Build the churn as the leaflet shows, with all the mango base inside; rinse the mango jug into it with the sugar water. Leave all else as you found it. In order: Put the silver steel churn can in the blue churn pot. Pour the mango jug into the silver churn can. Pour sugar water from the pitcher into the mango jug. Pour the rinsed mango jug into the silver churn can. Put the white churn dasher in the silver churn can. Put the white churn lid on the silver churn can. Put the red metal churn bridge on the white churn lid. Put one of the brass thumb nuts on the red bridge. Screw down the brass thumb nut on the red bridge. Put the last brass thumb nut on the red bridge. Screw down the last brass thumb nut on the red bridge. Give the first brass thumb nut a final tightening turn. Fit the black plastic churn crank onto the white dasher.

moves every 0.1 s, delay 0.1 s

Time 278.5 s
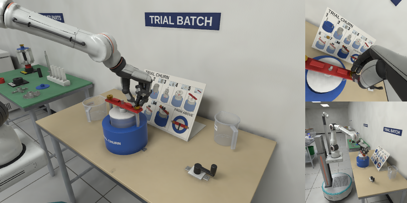C526 R480601448499600501583500556005t517555674i533579676m509584677r486559585l470557577e359505408

R499504499499518499500t507512496m500492497r500501498l500501499
R499504499499517500500t507513495i499496498m499491496l501501499
R499504499499517500500t507514495
R499504498499518500500t508515495m499489495r500500499l501500499
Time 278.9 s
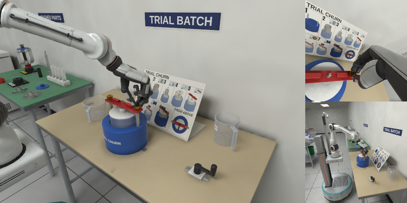C526 R480601448500600501595500532005t515555673i533579676m509584677r486560583l469558576e355504408

R499503499499514500500
Rt508516495i499494498r500501498l500500499
Rt508517494m499490495
hold
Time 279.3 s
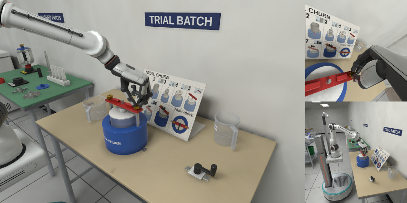C526 R480601448500600501598500517003t515556673i533579676m509583677r486560582l469558575e354504408

Rt508519493i498493498m499489495l500501499
Rt508515495i498496498m500492496l501500500
Rt507500500i500506501m500502499r499499502l501498503
Rt506483502i500517502m501514501r500497508l501498504
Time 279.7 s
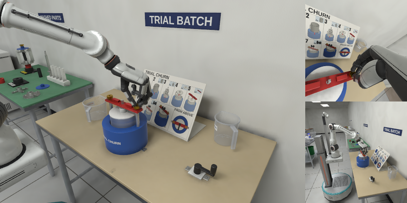C526 R480601448500600501598500518003t516556674i533579676m508582677r486560581l469558574e354504408

Rt506477503i502519503r500498506l501498509
Rt503474503i501519502m501515502
Rt501482502r500500503
Rt500495500i499503500m500504500r500500503l500500502
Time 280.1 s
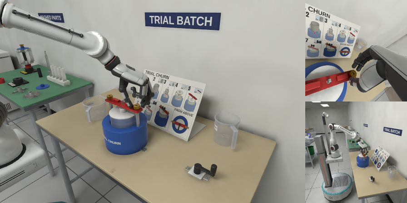C526 R480602448500600500598500517044t522533676i534599678m509598678r486558588l470556583e355504408

Rt499502500l500500502
Rr500500503
hold
Rr500499502
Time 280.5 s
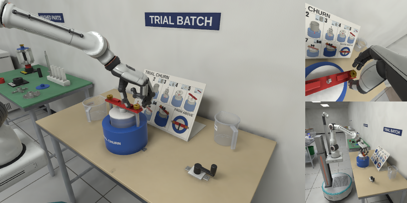C526 R480602448500600500599500517047t521532677i533600678m509600678r486558592l469556585e355504408

hold
hold
Rr500500501
hold
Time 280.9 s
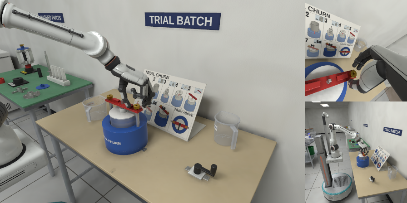C526 R480602448500600500599500517047t521532677i533600678m509600678r486557593l470556585e355504408

hold
R500500499
hold
hold
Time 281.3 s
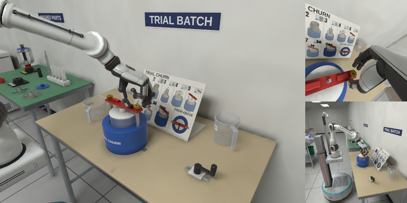C526 R480602448500600500599500517047t521532677i533600678m509600678r486557594l470556585e355504408

hold
R502481498
R507466495500498500500
R522477485500493500500
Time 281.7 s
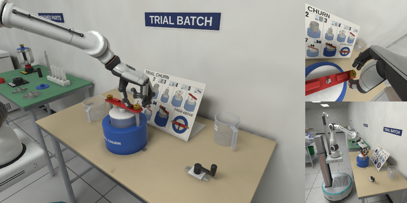C526 R481597447500600500598500518047t521532677i533600678m509600678r486557594l470556585e354504408

R536499475500490500500
R543509469500488500500
R543509469501488500500
R543509469501488500500
